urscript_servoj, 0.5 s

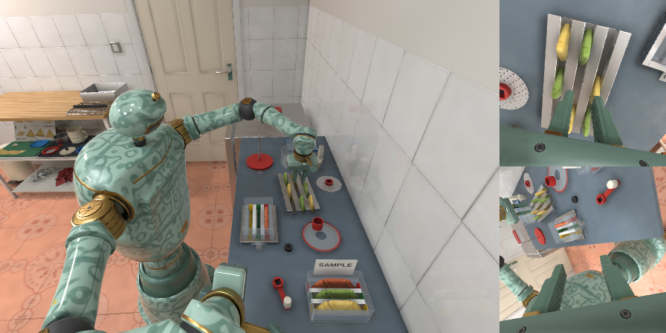R joints 107 65 -69 76 -95 131 -20, 484 -348 307, -2 71 -71, 0 -71 -71, 46. L joints 115 29 -111 72 -110 106 -70, 591 232 120, -3 11 -99, -97 -25 0, 25. Torso joints 292. Base. Camera 574 -596 790, -18 78 -59, 98 20 -4
servoj([1.8610, 1.1359, -1.2017, 1.3235, -1.6602, 2.2779, -0.3548]) # right
rq_move(148) # right
servoj([2.0024, 0.5033, -1.9322, 1.2507, -1.9230, 1.8494, -1.2168]) # left
rq_move(198) # left
set_torso([0.292])
set_base([0.000, 0.000, 0.0000])

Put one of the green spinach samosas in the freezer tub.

servoj([1.8600, 1.1357, -1.2024, 1.3232, -1.6601, 2.2779, -0.3557]) # right
servoj([1.9332, 0.5706, -1.8930, 1.0724, -1.8631, 1.7609, -1.3862]) # left
set_base([0.000, 0.000, 0.0001])
